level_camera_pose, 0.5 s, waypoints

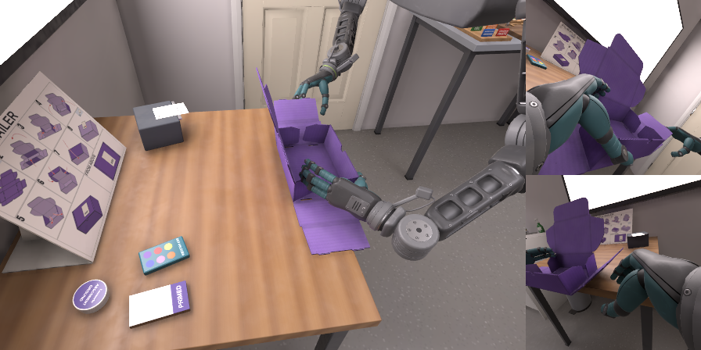R 170 505 832, -3 66 -75, -95 -26 -19, 53, tips 15 13 124, 20 81 126, 4 80 125, -12 81 121. L 175 473 519, -16 20 97, 95 31 9, 96, tips 15 22 117, 21 -116 118, 4 -116 120, -13 -117 116. Base. Camera 1275, 2 69 72, 100 -2 0
R542626458497566425405474481053t500500500i500500500m500500500r500500500 L544618380484520597595531509096t500500500i500500500m500500500r500500500 B500500500

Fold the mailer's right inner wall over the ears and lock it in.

R542620455500568427407474476053i500501500 L544620380485519597596526510096t500493503i500504502m500502501r499507504
